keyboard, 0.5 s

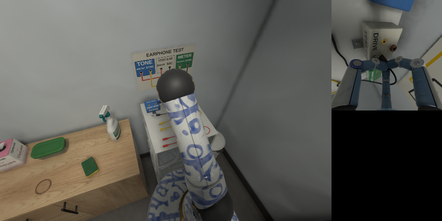R 47 626 684, 6 75 66, 4 -66 75, 2, tips 0 -6 129, 10 3 132, -9 3 132. Base. Head -9 48. Camera 693, 0 74 67, 100 0 0

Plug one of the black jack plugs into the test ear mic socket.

> z18 thumb 0 -14 3 index 15 9 5 middle -15 8 5
